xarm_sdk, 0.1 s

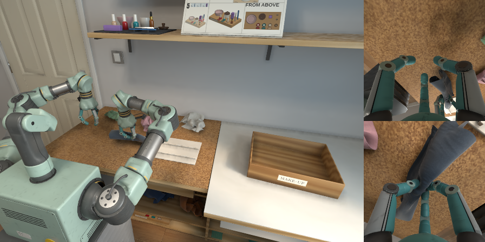R 523 -8 66, 17 0 -98, -98 2 -17, 11, tips 0 -20 146, 9 6 144, -7 6 143. L 530 227 119, 0 0 -100, 100 9 0, 44, tips 0 30 146, 26 -15 147, -26 -15 147. Base. Camera -306 -514 666, 85 22 -47, 26 -97 1
right.set_servo_cartesian([523.4, -8.3, 65.7, -170.0, 0.1, -91.0])
right.set_gripper_position(64)
right.move_thumb(0.0, -19.8, 145.9)
right.move_index(8.7, 6.5, 143.6)
right.move_middle(-7.2, 6.1, 143.4)
left.set_servo_cartesian([530.4, 227.3, 119.1, 179.8, 0.3, 95.2])
left.set_gripper_position(261)
left.move_thumb(0.0, 30.1, 146.4)
left.move_index(25.6, -14.8, 146.7)
left.move_middle(-25.8, -14.8, 146.8)
base.move(0.0, 0.0, 0.0)

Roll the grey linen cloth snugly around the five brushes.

right.set_servo_cartesian([524.6, -9.6, 73.6, -168.0, 0.3, -90.9])
right.set_gripper_position(0)
right.move_thumb(0.0, -12.8, 143.9)
right.move_index(5.7, 3.5, 142.6)
right.move_middle(-4.2, 3.1, 142.4)
left.set_servo_cartesian([530.4, 227.1, 119.1, 179.8, 0.3, 95.2])
left.set_gripper_position(263)
left.move_thumb(0.0, 30.5, 147.2)
left.move_index(25.8, -14.8, 146.7)
left.move_middle(-26.3, -15.0, 147.0)
base.move(0.0, 0.2, 0.0)
